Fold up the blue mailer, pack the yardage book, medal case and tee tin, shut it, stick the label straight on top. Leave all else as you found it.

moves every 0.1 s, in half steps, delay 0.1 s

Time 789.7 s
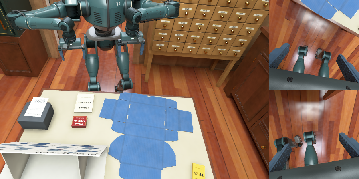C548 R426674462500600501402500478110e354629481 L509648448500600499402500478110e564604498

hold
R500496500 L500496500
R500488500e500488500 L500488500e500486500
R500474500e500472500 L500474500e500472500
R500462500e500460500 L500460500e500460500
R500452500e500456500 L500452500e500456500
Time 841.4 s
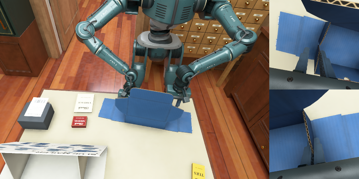C548 R508702387493590456401499514002e454616440 L568680383498599489401500514024e633599418

L546502491501500498517
L543506492500500500500
L542514490499500502517e534494510
L540528489497500503500e534504512
L541542485496500505516e528518513
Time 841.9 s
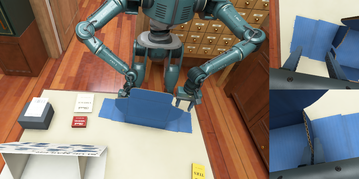C548 R508702387493590456401499514002e454616440 L580680381498599489401499514059e642599420

L540554483495500509500
L534560484495500509508
L525554489496498507500
L516538490496498505500
L508520494497500503500
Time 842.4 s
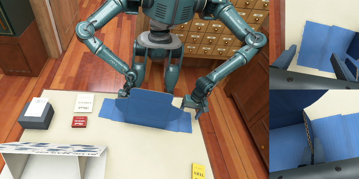C548 R508702387493590456401499514002e454616440 L589693378491599485401493514080e649605424

hold
hold
hold
L493514489500502500500
L488526483500504500500
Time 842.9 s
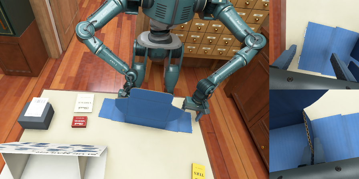C548 R508702387493590456401499514002e454616440 L590695378490598484401492514080e650607425

L489532485
L492530491500502500500
L495526496
L497520497
L487512500
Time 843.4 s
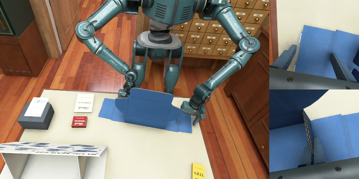C548 R508702387493590456401499514002e454616440 L588702375490598484402492516079e645611424

L476508501e481500492
L476496501
L483486499
L494486498
L503496497
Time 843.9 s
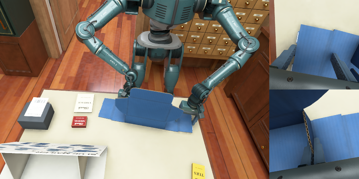C548 R508702387493590456401499514002e454616440 L586700376491598484401494515081e643610423

L511502496
L515506494
R502528507 L508514496
L498520499
L484516500
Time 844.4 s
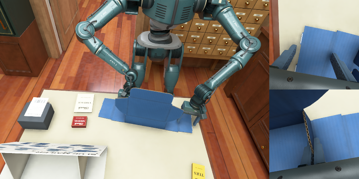C548 R508702387493590456401499514002e454616440 L588702375490598484402492516080e646610424

L477508502
L475500502502502510500
L480490502503502518500
L487478500504500527500
L484470500506500534497
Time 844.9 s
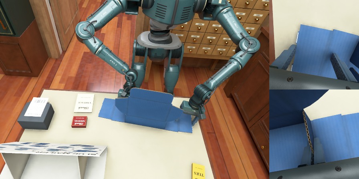C548 R508702387493590456401499514002e454616440 L586701376485598485402487516081e645611424

L479464501506502536500
L473462501505502535491e533500517
L472470503504502527500
L466480503503502518486
L477494502502500510500
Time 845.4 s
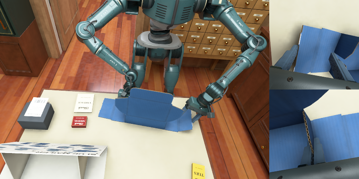C548 R508702387493590456401499514002e454616440 L584692376462592489408464515068e655611428

L487500500501500506487
L490502500
hold
L493502499
L494502501502500501494
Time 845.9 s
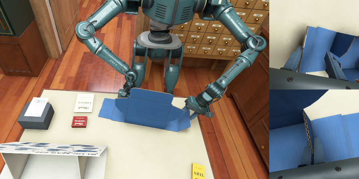C548 R508702387493590456401499514002e454616440 L582691376460591489409461515051e655611429

hold
L497504497500500500487
L498506496499500502500
L500508497500500503482
L501508498
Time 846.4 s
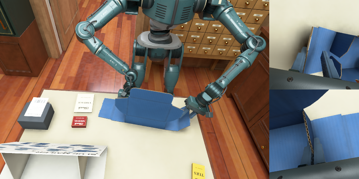C548 R508702387493590456401499514002e454616440 L582692376459590489409461515029e655612429

L503510497502500501484
L504510498
L504510498502500501489
hold
L508508496
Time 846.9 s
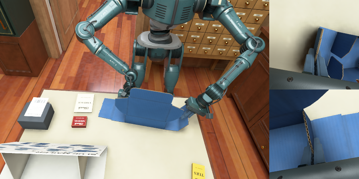C548 R508702387493590456401500514002e453616440 L582693376457590490410458515003e655613429

hold
hold
hold
R501528506 L504492498499500489500
R498528506 L500478497498500480500
L488462498497500472500
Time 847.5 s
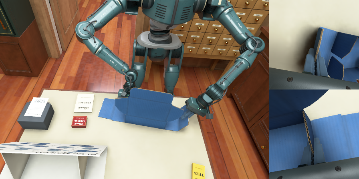C548 R508702387494590456401500514002e453616440 L582693376458590489410459515002e655613429

L481454498495500468500
L472452500495500465500
L463454501494500466500e438452465
L455460502494500469500e427456466
L452466502496500471500
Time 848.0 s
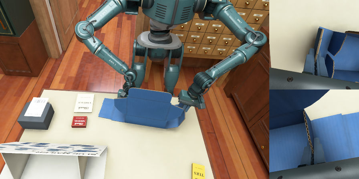C548 R508702387495590457401501514003e453616441 L576682378484598485402486516002e645602422

L448474504494500472500
L445480504496502473500
L449488505497502479500
L458494504497500487510
L476498501500500497506
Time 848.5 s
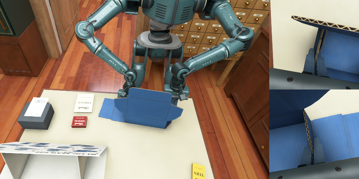C548 R508702387495590456401502514002e453616441 L563676379508598481402511516002e624596416

L494498498501500506512
L512498495503500515500
L524494493504500524517
L546492491505500532500
L564492488506500536500e613502526
